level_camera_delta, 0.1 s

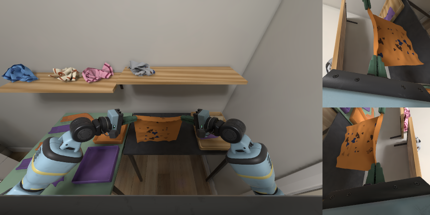R 111 396 360, -68 38 62, -27 -93 27, 2. L -134 397 358, 71 39 59, -30 92 -24, 2. Base. Head 0 42. Camera 680, 0 67 74, 100 0 0

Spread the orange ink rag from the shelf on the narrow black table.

R500500500500500500502 L500500500500500500502 B500500500
